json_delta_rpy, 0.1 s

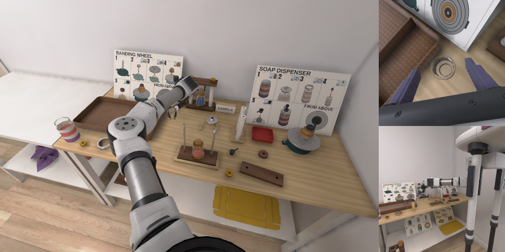R 943 271 100, 37 47 -80, 78 -63 -1, 80. Base. Head 13 44. Camera 249 19 659, 70 17 -69, 23 -97 0

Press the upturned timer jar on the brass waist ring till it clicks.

{"arm": {"position": {"x": 1.5, "y": 2.8, "z": -13.1}}}
